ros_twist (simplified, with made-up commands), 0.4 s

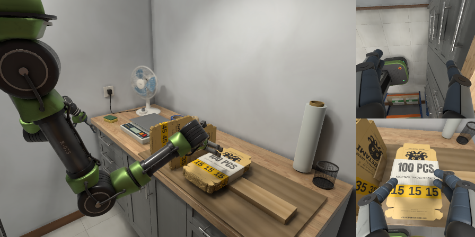R 643 -298 1085, 78 -5 -63, 3 -99 11, 75, tips 0 -47 145, 12 45 147, -12 45 147. L 439 591 927, 3 2 -100, 98 -22 2, 126, tips 0 75 145, 12 -74 147, -12 -74 147. Base. Camera -21 -794 1538, 65 67 -36, 72 -69 0

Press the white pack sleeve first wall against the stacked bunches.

right_twist: {linear: {x: 0.103, y: -0.117, z: -0.066}, angular: {x: 0.45, y: -0.01, z: -0.36}}
right_gripper: {position: 0.075}
right_thumb: {thumb_x: 0.000, thumb_y: 0.000, thumb_z: 0.000}
right_index: {index_x: 0.000, index_y: 0.000, index_z: 0.000}
right_middle: {middle_x: 0.000, middle_y: 0.000, middle_z: 0.000}
left_twist: {linear: {x: 0.000, y: -0.001, z: 0.000}, angular: {x: 0.00, y: 0.00, z: 0.00}}
left_gripper: {position: 0.126}
left_thumb: {thumb_x: 0.000, thumb_y: 0.000, thumb_z: 0.000}
left_index: {index_x: 0.000, index_y: 0.000, index_z: 0.000}
left_middle: {middle_x: 0.000, middle_y: 0.000, middle_z: 0.000}
cmd_vel: {linear: {x: 0.000, y: 0.000}, angular: {z: 0.000}}
